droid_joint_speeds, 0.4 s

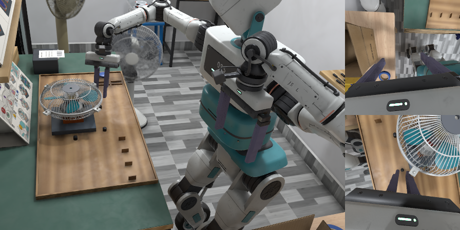R joints 100 83 -106 105 -78 70 139, 431 -385 69, 16 27 -95, 86 -51 0, 24. L joints 137 67 -93 123 129 -112 64, 281 279 307, 0 0 -100, 0 -100 0, 128. Torso joints 335. Base. Camera 788 803 865, -42 -70 -58, -89 45 10

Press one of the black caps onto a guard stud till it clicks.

[-0.04, -0.02, -0.02, -0.01, -0.02, -0.06, 0.00, 0.82, 0.00, 0.00, 0.00, 0.00, 0.00, 0.00, 0.00, 0.00, 0.000, 0.000, 0.000, 0.000]
